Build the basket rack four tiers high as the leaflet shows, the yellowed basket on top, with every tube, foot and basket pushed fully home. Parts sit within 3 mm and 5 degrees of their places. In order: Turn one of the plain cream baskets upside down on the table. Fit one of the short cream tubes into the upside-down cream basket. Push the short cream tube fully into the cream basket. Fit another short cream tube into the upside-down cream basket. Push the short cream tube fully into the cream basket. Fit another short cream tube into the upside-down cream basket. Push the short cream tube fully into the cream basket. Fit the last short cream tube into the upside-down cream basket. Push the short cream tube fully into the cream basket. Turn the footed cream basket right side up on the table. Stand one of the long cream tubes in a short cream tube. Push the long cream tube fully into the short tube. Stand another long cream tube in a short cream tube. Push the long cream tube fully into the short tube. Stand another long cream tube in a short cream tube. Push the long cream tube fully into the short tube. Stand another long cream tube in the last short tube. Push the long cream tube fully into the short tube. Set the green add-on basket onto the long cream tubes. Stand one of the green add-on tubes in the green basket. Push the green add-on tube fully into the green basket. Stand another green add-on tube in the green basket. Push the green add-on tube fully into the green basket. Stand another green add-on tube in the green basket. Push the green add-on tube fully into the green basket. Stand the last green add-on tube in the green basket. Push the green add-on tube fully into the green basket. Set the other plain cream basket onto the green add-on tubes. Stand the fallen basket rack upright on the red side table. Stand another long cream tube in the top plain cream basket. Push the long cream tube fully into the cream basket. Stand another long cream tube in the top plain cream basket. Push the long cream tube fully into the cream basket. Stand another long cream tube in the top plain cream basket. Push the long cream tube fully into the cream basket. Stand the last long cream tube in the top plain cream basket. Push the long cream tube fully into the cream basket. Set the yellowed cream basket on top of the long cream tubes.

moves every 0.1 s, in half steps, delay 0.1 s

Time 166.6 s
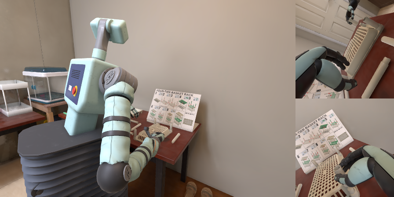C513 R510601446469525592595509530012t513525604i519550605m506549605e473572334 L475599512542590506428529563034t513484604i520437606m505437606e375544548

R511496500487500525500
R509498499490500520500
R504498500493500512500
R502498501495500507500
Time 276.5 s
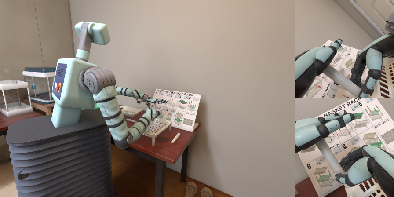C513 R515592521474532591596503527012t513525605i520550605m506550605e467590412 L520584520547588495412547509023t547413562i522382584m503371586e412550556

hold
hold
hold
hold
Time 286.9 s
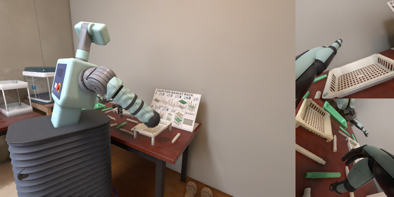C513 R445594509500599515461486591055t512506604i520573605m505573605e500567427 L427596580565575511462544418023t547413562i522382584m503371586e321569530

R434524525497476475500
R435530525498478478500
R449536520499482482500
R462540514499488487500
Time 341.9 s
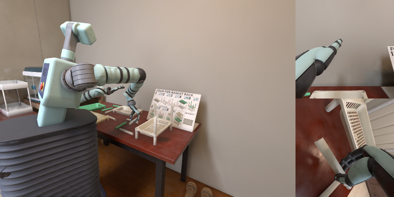C513 R472603502466592480589525463012t513525605i520550605m506550605e483515462 L444566571584553509482543412024t547413562i522382584m503371586e332577545

R493480471512488533500
R495480470514490534500
R497480471515490532500
R496480472517490531500
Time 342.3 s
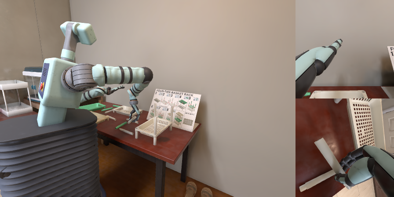C513 R470599496446583484583550475012t513525605i520550605m506550605e493513448 L444566571584553509482543412024t547413562i522382584m503371586e332577545

R494482472519492532500
R496484472520494530500
R498484473523496529500t502516495
R498484473525498528500
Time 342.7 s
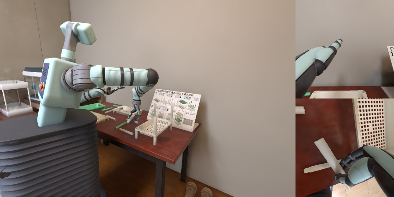C513 R469595491429570492571570489012t513525605i520550605m506550605e499515433 L444566571584553509482543412024t547413562i522382584m503371586e332577545

R499484471526500526500
R498484473527502524500
R498484473528504522500
R500486474530506521500
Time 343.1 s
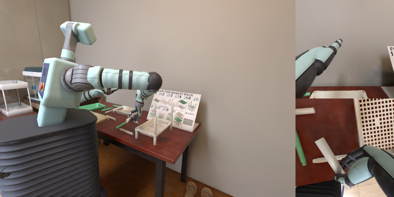C513 R468591486417556505556583504012t514525605i520550605m506550605e502518416 L444566571584553509482543412024t547413562i522382584m503371586e332577545

R502486475531508519500
R502486475530510517500
R501488477531512513500 L500496496
R503488477532516511500 L506498481504506502500
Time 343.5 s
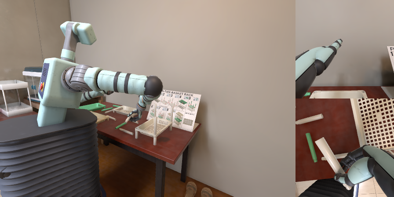C513 R469588481412541522546586521012t514525605i520550605m506549605e500521399 L444566571584553509482543412024t547413562i522382584m503371586e332577545

R505488478531518509500 L513500462509514504500
R504488480530518506500 L523502440515520506500
R506490481529520503500 L529502423518526509500e522494515
R506490481528524501500 L534502417518530509500e528490522
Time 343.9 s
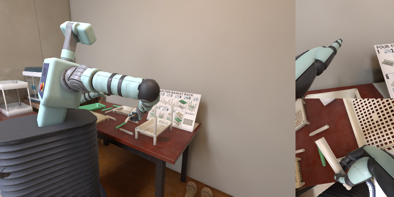C513 R470586477415528545546581536012t514525605i520550605m506549605e495523381 L449567558582557502467551420024t547413562i522382584m503371586e335577547

R505490483528526496500 L535504415518530509500e533492520
R507490483526526494500 L533504414520530510500e537492520
R509492484523526492500 L533504414520530510500e544490520
R508494486520528489500 L533502416518530509500e548490520
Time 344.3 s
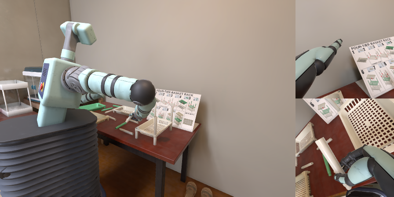C513 R473584474427521565557571541012t514525605i520550605m506549605e490522371 L457569539577563494447558438024t547413562i522382584m503371586e343576550

R506492490518528488500 L532502418518530509500e551488517
R508490492516528487500 L532504418518530509500e557486515
R512492492513530484500 L534504417518530509500e564484513
R513494490509530482500 L533502414518530509500e571484512
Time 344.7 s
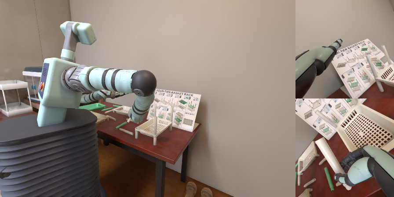C513 R476583472443518580570561536012t514525605i520550605m506549605e492514374 L463570523571569488434561457024t547413562i522382584m503371586e351574552

R513494490507530479500 L534502412518530509500e574480509
R514496493503530477500 L536502413518530509500e578478504
R514498497500530478500 L533502414520530510500e580472501
R513502499499528480500 L533502414520530510500e584470496
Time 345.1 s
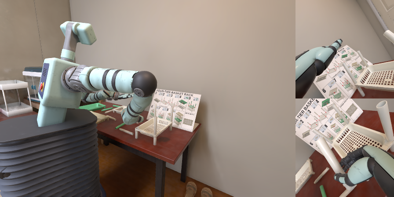C513 R480583471466522591585548520012t514525605i520550605m506549605e492515375 L471572504563576484422560481024t547413562i522382584m503371586e368571553

R513504499499524480500 L533502414518530509500e584466491
R511514500498518484500 L533502414518530509500
R506522500498512490500t500516495i499494498m498490495 L533500414518530509500
R502522501500508496500 L533502416518530509500
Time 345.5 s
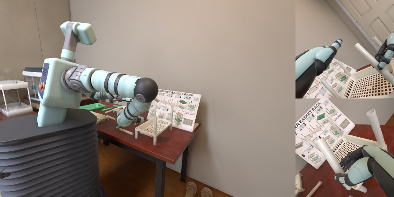C513 R484586471484527595593537505012t514525605i520550605m506549605e493521378 L479573485553583483417555508024t547413562i522382584m503371586e386564550

R499514502499504497500 L530500422518528509500
R499506502499502497500 L523498440512520507500e561454478
L514498460507514505500e541466484
L506496481503508503500
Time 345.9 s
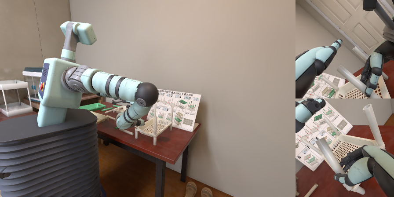C513 R485589471487527595594535502012t514525605i520551605m505549605e494525380 L485575470545588484417548529024t547413562i522382584m503371586e402555544

L500496496
hold
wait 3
R496496500 L496496500
L495496502
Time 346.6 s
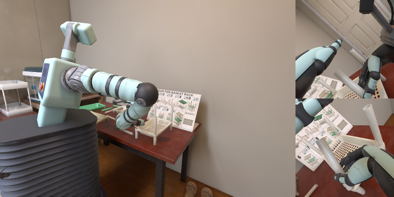C513 R484589471487527595594535502012t514525605i520551605m505549605e494525380 L486575468544588483417547531024t547413562i522382584m503371586e404553543

hold
hold
hold
R499504502504498495500
R499512502506498490500
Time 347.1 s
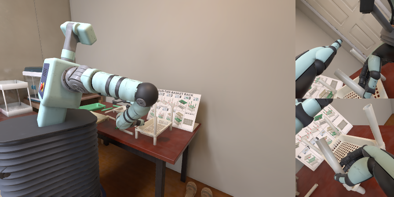C513 R484589471487527595594535502012t514525605i520551605m505549605e494525380 L486575469544588483417547531024t547413562i522382584m503371586e404553544

R498512499t499515495
R498508499
R502504501501500498500
R502500501
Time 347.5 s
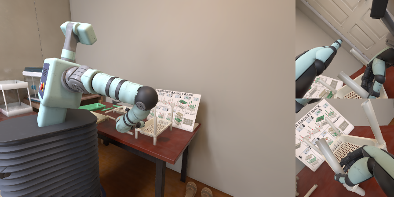C513 R484592471488525596595531504012t513525605i520550605m505549605e494529380 L486575469544588483417547531024t547413562i522382584m503371586e404553544

R504498500 L497502501
R504498500499500497500 L498510499
R496496500500500485500 L498514499
R487494499501502472500 L497518501
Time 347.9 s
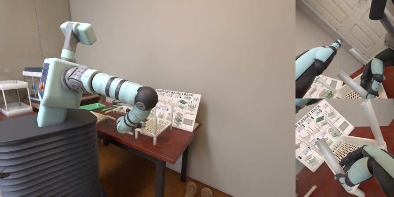C513 R486593471488525596595529505012t513525605i520550605m505549605e494529380 L486576469544588483417547531024t547413562i522382584m503371586e404554543

R485494500502502468500 L497520501
R485496500502500468500 L498518499501500498500
R483498499502500468500 L498518499
R485500500501500472500 L497516501
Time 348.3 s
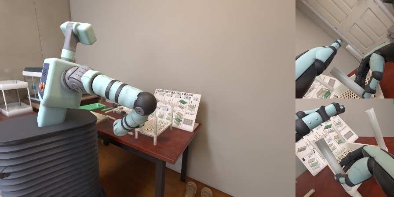C513 R483592471494526596600507504012t513525605i520550605m505549605e493535382 L486581469544588483417547531024t547413562i522382584m503371586e402557542

R489500500501500483500 L497512501
R492500499501500492500 L498506499
L498502499
R497500501
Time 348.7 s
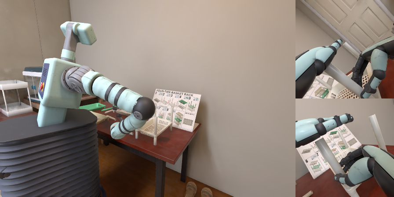C513 R481593471498526597600493504012t513525605i520550605m505549605e492540382 L486584469544588484418547531024t547413562i522382584m503371586e401559542

hold
hold
R498498499499500502500 L500502500
R500498500500500504500 L500508500
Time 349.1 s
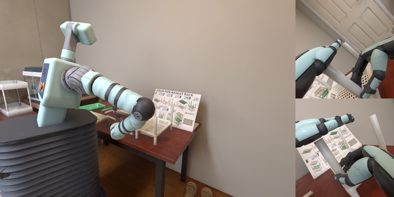C513 R481593471498526597600493504012t513525605i520550605m505549605e492540383 L486584469544588484418547531024t547413562i522382584m503371586e401559542

R500498500500500504500 L500510500
R500500500 L498508499
R500500500499500502500 L498508499
R500502500 L499510502499500497500
